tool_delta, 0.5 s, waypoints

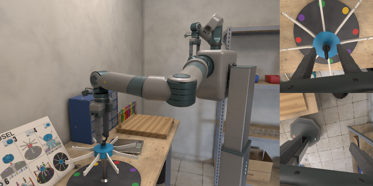R 467 23 1646, 0 100 0, 63 0 78, 128. L -164 354 779, 0 100 0, 26 0 97, 56. Base. Camera 571, 0 19 98, 100 0 0

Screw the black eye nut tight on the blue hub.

R500500500 L500501499499499357500 B500500500
